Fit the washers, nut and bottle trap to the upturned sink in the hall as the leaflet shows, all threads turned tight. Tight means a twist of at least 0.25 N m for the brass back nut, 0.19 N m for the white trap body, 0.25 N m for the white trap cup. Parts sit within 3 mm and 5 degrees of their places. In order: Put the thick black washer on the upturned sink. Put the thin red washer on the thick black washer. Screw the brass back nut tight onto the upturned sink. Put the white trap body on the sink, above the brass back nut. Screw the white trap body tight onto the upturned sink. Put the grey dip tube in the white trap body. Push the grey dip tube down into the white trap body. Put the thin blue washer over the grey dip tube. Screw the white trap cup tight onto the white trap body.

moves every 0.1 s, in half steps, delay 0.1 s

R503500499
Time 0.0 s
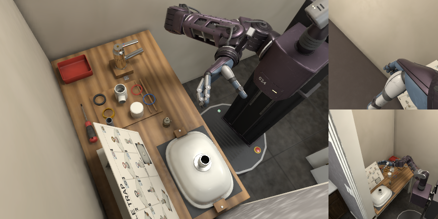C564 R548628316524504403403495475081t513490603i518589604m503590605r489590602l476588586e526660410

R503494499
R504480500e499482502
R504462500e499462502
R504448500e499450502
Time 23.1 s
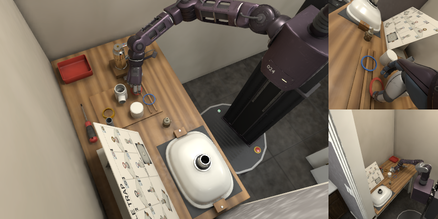C564 R488744393501600505493505400045t513511604i520568605m505568605r492534555l482533549e539680450

hold
R503500503500514500500l500500501
R504500510497532501500
R508502518495550502500
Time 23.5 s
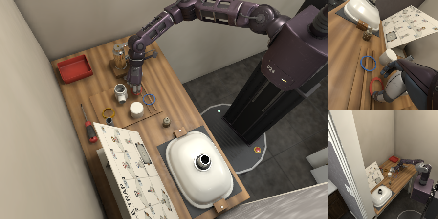C564 R488745393501600505488505401045t513511604i520568605m505568605r492534555l482533550e539680450

R508504523495562502500
R510506523497568503500
R509506521497566503500
R509510514495552502500
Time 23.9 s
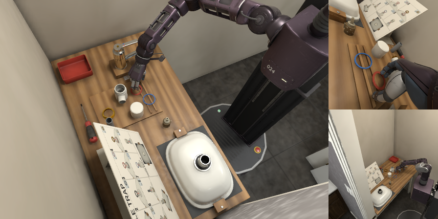C564 R490746398500600502448502414045t513511604i520568605m505568605r492534555l482533550e543674458

R506516507496532500500
R506522502498516499500
R502522501
R507514503
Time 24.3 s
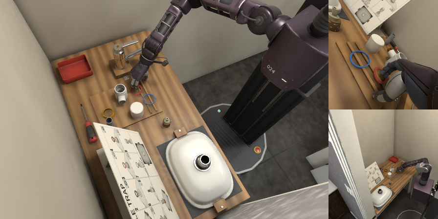C564 R491749400500600500432500427045t513511604i520568605m505568605r492534555l482533550e545672460

R513506505
R517500507
R519500506
R519500506
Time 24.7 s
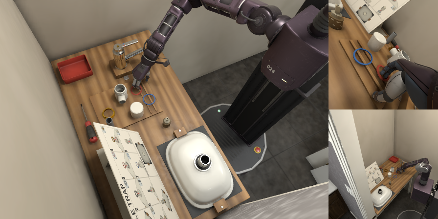C564 R492750401500600500432500427046t513511604i520568605m505569606r492534555l482533550e545672461

R520500508
R519500507
R520500508m501495499
R519500507m501495499
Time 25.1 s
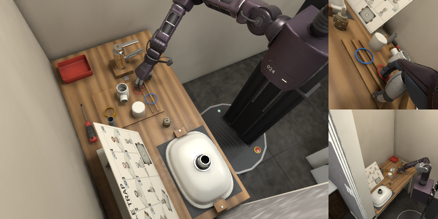C564 R496750402500600500432500427047t513511604i520568605m505571606r492534555l482533550e546670463

R519500507m501495499
R517498505
R517498505
R511492504m499501500
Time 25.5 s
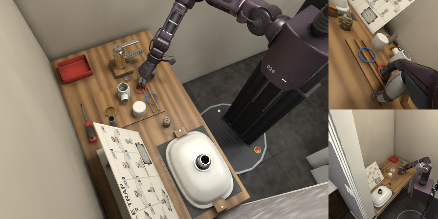C564 R499750404500600500432500427044t513511604i520568605m506567605r492534555l482533550e547668464

R506484500
R501480498m499501501
R499482497
R499488497
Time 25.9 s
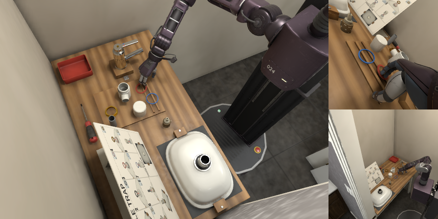C564 R500748404500600500432500427045t513510604i520568605m505568605r492534555l482533550e547665465

hold
R501496496
hold
hold
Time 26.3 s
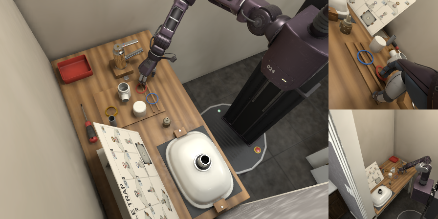C564 R499746404500600500432500427045t513510604i520568605m505568606r492534555l482533550e547664465

R503500499
hold
R500500496500502500500t500492500i500508500m500508499
R491496486503510497500t500485500i500514500m500515499
R481492473507518494500t500487500m500513500
R472494463510522491500
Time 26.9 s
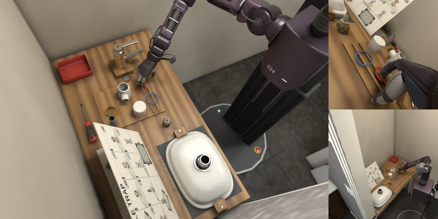C564 R498746403502600501429502429066t513500605i520579606m505579605r492534555l482533550e547665465

R470498462507522492500i500502500
R477506471504514495500
R486510486503506499500
R493508495
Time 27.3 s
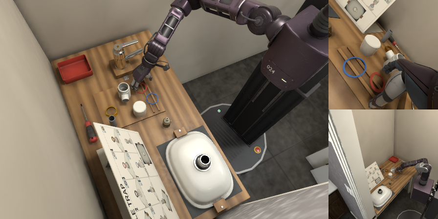C564 R493746397507600505421508439074t513496605i520583605m505583606r492534555l482533550e544673460

R497504497
hold
hold
hold
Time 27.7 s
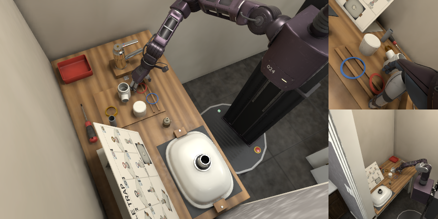C564 R492747396507600505421509439074t513496605i520583605m505583606r492534555l482533550e544675458

R502508501
R504516501
R504520500
R503516499
R503510499
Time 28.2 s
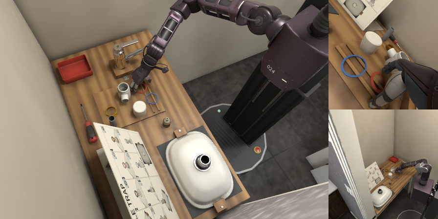C564 R492750397507600505421509439074t513496605i520583605m505583606r492534555l482533550e544676458

hold
R508500501
R512498503
R515498506
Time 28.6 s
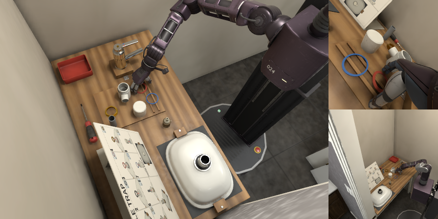C564 R493751397507600505421509439074t513496605i520583605m505583606r492534555l482533550e544677458

R515498506
R515500506
R516498504
R515500506
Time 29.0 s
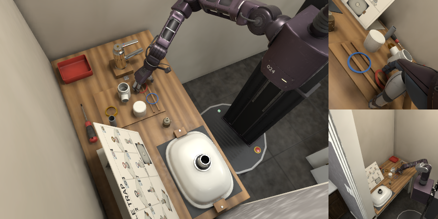C564 R495751398507600505421508439074t513496605i520583605m505583606r492534555l482533550e545675459

R514500503
R508500501
R503498499
R495498496
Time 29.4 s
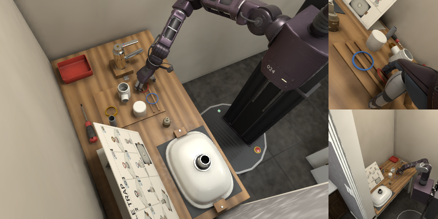C564 R498751399507600505421508439075t513496605i520583605m505583606r492534555l482533550e545674461

R491496494
R490496494
R491496494
hold
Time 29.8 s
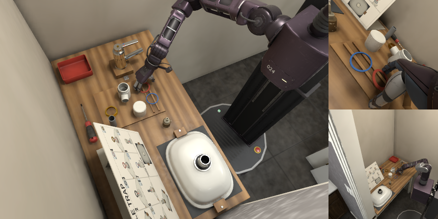C564 R496751398507600505421509439074t513496605i520583605m505583606r492534555l482533550e545675460

R499498497
hold
hold
hold
R500502494494500509500t500503501i500499501m500499500
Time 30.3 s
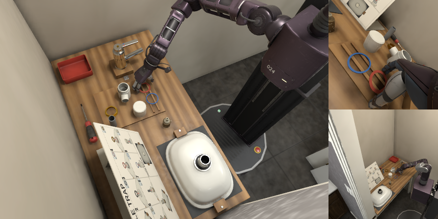C564 R495751398507600505421509439074t513496605i520583605m505583606r492534555l482533550e545675459

R501504492488500515500t500510502i500495501m500496500r500500499l500500499
R503506493488500515500t500504501i500498500m500499500r499500500
R504504495492500510500t500511501i500495500m500495500r500500499l500500498
Rt501518500i500492501m500491500r500500497
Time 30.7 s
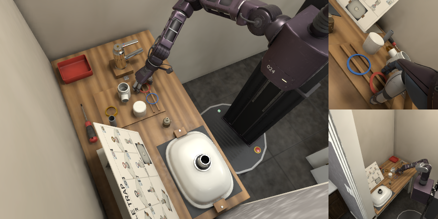C564 R495751397499600499421498439065t513502606i520579606m505581606r491534555l482533549e546675461

R501502496t501519499i500491501m500490500l501500498
Rt500488498i500505499m500504500r500500502l500500501
Rt499483497i500506498m500507499r500500502
Rt499483497i500507498m501507499
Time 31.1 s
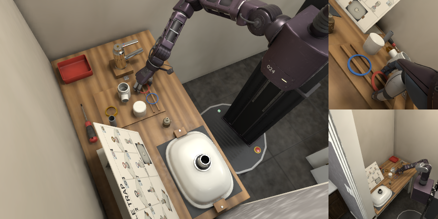C564 R495752396498600498421497439059t513506606i520578606m505577606r492534554l482533549e546676461

Rt500494499i500502500m500502500r500500501l500500501
Rt500501500
R499498497m500499500
R498498495i500499500
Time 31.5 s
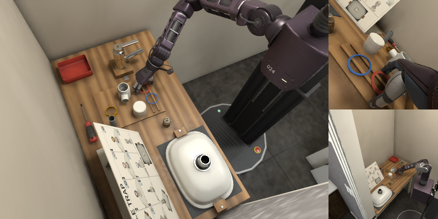C564 R495752396498600498421497439072t513497604i520582606m505581605r492534555l482533550e546676461

R497500492
hold
hold
hold
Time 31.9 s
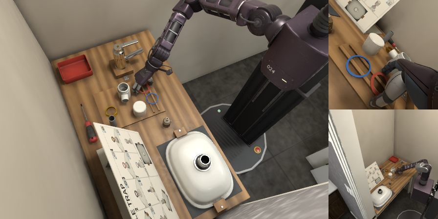C564 R494752395498600498421497439070t513498604i520581606m505581605r492534555l482533550e546677460

Rt500507500i500495500m500494500
Ri500489500m500488500
Rt500506500i500490500
Rt500506500i500496500m500495500
Rt500503501i500501500m500499500
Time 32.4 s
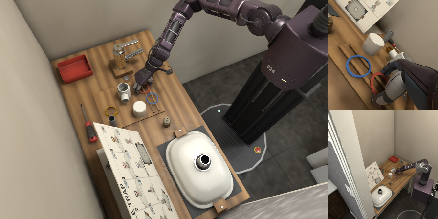C564 R494752395498600498421497439054t513504604i520571606m505570605r492534555l482533550e546677460

Rt500504501i500501500r500500499l501500499
R503498499t500504500i500499500m500498500r500500498l501500498
R503494499
R500488500r500500498
R500482500
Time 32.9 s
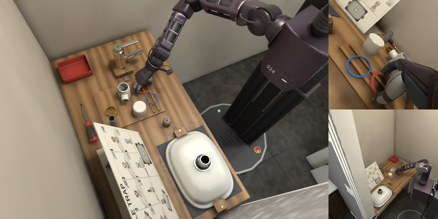C564 R494751395498600498421497439053t513506604i520572606m505571605r492534554l482533548e546677460

R501476498
R503474499
R503474499
R503478499
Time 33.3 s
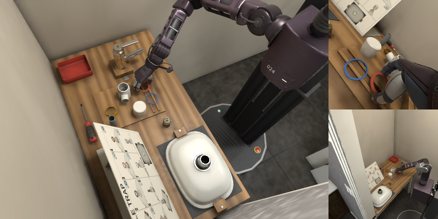C564 R494747395498600498421497439053t513506604i520572606m505571605r492534553l482533548e546674461

R501484498
hold
hold
hold
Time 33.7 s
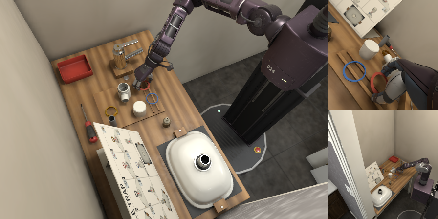C564 R494745395498600498421497439053t513506604i520572606m505571605r492534553l482533548e546672462

R508484490500498500500
R515468478500492500500
R529454454500484500500
R544448433500476500500
R559444411500468500500
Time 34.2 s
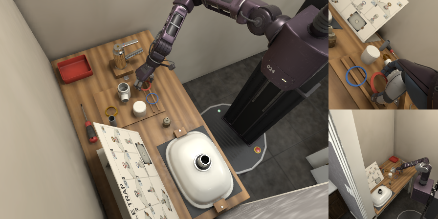C564 R497739391498600498424497435053t513506604i520572606m505571605r492534553l482533548e545670462

R566444399500462500500
R571446391500460500500e475530455
R572448389500458500500
R573450387500458500500
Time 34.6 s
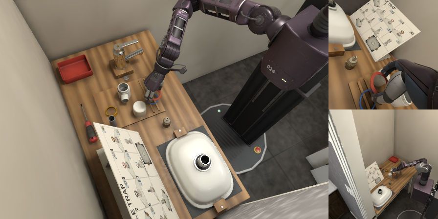C564 R509729372498600498442497419053t513506604i520572606m505571605r492534553l482533548e542675456

R573456387500458500500
R575460386500458500500
R577466387500458500500
R578472385500456500500
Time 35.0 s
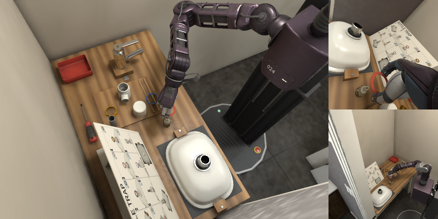C564 R523720350499600498468497405053t513506604i520572606m505571605r492534553l482533548e535683440

R579480383501456498500
R579488383498456499500
R578494385498458499500
R574500394500460500500
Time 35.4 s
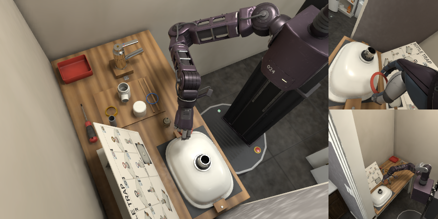C564 R538715327500600498497498400053t513506604i520572606m505571605r492534553l482533548e532689415

R568502404500464500500
R557508422497470501500
R544512438497476501500
R527518464500486500500
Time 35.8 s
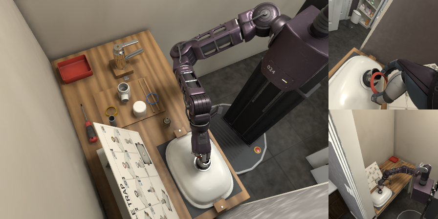C564 R552716308501600498523497403053t513506604i520572606m505571605r492534553l482533548e535690394

R513518484500494500500
R506514496
hold
R502502501
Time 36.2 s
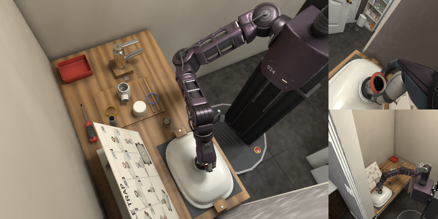C564 R555719303501600498529497404053t513506604i520572606m505571605r492534553l482533548e537691389

hold
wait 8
R504500500
R504504500
R504510500
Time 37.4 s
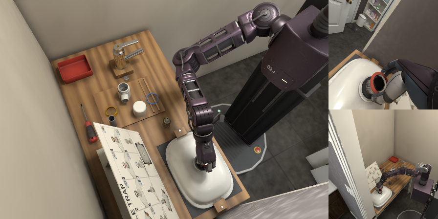C564 R555720303501600497529497404053t513506604i520572606m505571605r492534553l482533548e537692389

R503512499
R503512499
hold
R503502499
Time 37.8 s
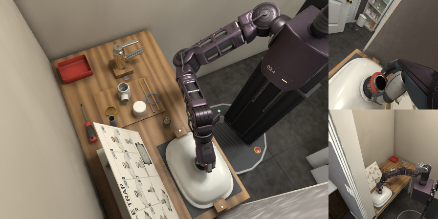C564 R555722303501600497529497404053t513506604i520572606m505571605r492534553l482533548e537693390

hold
hold
R503514499
R503530499
R504534500
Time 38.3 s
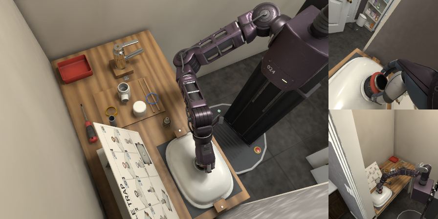C564 R555724303501600497529497404053t513506604i520572606m505571605r492534553l482533548e538693390

R504526501e500506504
hold
R500504500
R503500499
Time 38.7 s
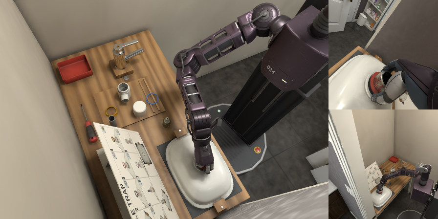C564 R555729303501600497529497404053t513506604i520572606m505571605r492534553l482533548e538695391

R503500499
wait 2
Rt500501500i500499500m500499500
R503498499t500501500i500499500m500499500
R503496499t500498500i500502500m500502500
R503492499t500496500i500505500m500505500
